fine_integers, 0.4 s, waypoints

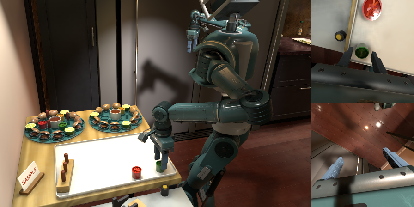R 324 -451 258, 0 0 -100, 0 100 0, 110. L 135 466 45, -1 0 -100, 74 -68 -1, 51. Base. Camera -164 1240 671, 36 -83 -42, -91 -41 4
32372,-45082,25786,1,31416,2,11000,13533,46579,4452,-28727,-12612,116,5068,0,0,0

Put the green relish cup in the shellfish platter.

32371,-45079,25776,-4,31417,-4,11000,13510,46592,2902,-28782,-12487,116,5068,4,-9,-1
